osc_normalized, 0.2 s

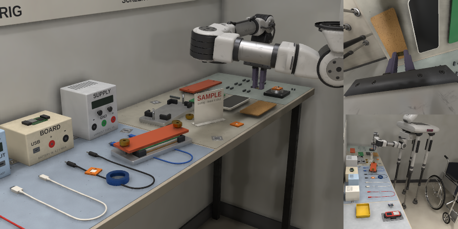R 469 -359 87, 1 0 -100, 89 -46 1, 18. Base. Camera 349 1233 524, 26 -91 -33, -96 -27 -1

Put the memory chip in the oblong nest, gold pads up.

[-0.089, -0.287, 0.001, 0.009, -0.001, 0.050, 0.70, 0.000, 0.000, 0.000]
